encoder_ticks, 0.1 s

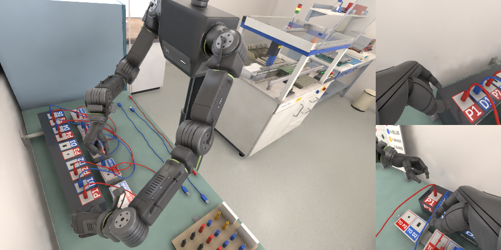R joints 28 4 -47 86 32 -59 48, 479 135 171, -28 57 -78, 96 24 -16, 0, tips 13 34 104, 15 43 105, 6 37 59, -9 34 53, -18 33 48. L joints 37 23 0 37 79 -71 -32, 591 274 131, -16 -73 -67, -98 21 0, 13, tips 13 -21 104, 13 -58 106, 6 -37 62, -8 -33 56, -18 -32 50. Torso joints 934. Base. Camera 611 612 743, -56 -53 -64, -77 61 18
2366,2089,1508,3027,2412,1376,2598,0,13,34,104,15,43,105,6,37,59,-9,34,53,-18,33,48,2470,2311,2047,2466,2943,1243,1682,13,13,-21,104,13,-58,106,6,-37,62,-8,-33,56,-18,-32,50,934,0,0,2048

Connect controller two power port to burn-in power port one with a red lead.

2367,2101,1485,3045,2388,1386,2572,9,13,23,104,13,56,105,6,37,62,-9,34,54,-18,33,49,2470,2311,2047,2465,2943,1243,1682,14,13,-21,104,13,-57,106,6,-37,62,-8,-33,56,-18,-32,50,934,0,0,2048
